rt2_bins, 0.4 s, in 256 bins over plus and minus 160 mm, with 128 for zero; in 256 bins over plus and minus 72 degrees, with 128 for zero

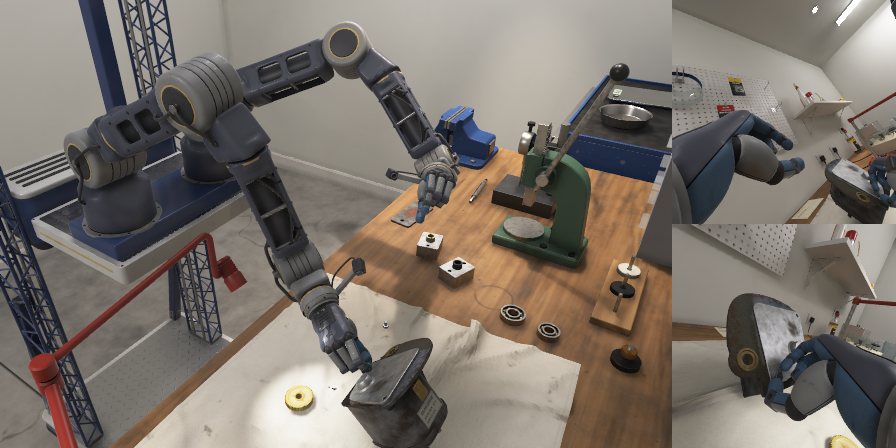R 840 -174 75, 71 3 -71, 45 -79 42, 7, tips 15 26 91, 15 53 92, 6 37 62, -8 34 55. L 809 48 233, 19 -89 -41, -40 31 -86, 6, tips 13 -26 104, 13 -53 105, 5 -36 62, -8 -34 55. Camera 1123 -674 704, -48 70 -54, 83 56 -1

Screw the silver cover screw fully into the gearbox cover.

0 128 128 128 104 130 152 235 128 128 128 128 128 128 128 128 128 128 128 128 128 128 128 128 128 128 234 128 128 128 128 128 128 128 128 128 128 128 128
